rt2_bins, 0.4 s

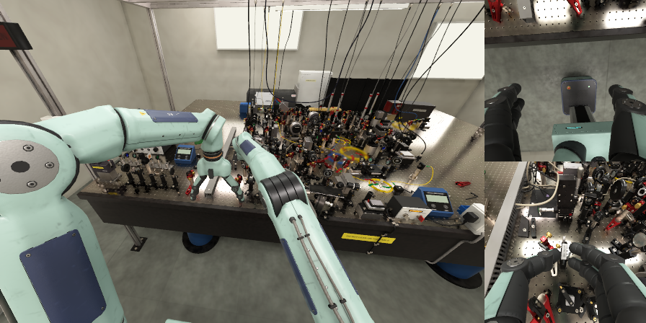R 877 65 1058, 64 -7 -76, -7 -100 2, 13, tips 0 -19 176, 15 16 178, -15 16 178. L 507 162 1147, 0 0 -100, 0 -100 0, 152, tips 0 92 177, 15 -91 178, -15 -91 178. Camera 58 11 1626, 82 10 -57, 12 -99 0

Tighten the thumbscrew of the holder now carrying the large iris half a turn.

0 126 125 159 110 118 160 176 128 116 128 128 140 128 128 140 128 128 128 128 128 128 128 0 128 128 128 128 128 128 128 128 128
